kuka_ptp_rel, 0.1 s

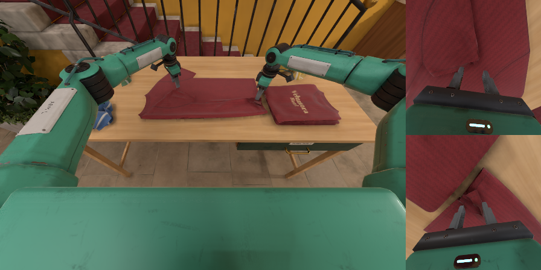R joints 92 41 -104 77 95 -78 -22, 698 -303 887, 0 0 -100, -84 55 0, 42. L joints 84 15 -91 45 88 -80 -28, 808 159 882, 7 -4 -100, 84 54 4, 45. Torso joints 608. Base. Head 0 57. Camera 127 -1 1385, 53 0 -84, 0 -100 0

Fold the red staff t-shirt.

R: PTP_REL {A1 0.34, A2 0.30, A3 -0.50, A4 0.51, A5 0.23, A6 0.23, A7 -3.65}
R: GRIP(39.8)
L: PTP_REL {A1 0.52, A2 -0.02, A3 -1.37, A4 -0.20, A5 1.40, A6 -0.19, A7 -4.06}
L: GRIP(43.2)
SET_torso({t1 -1.0})
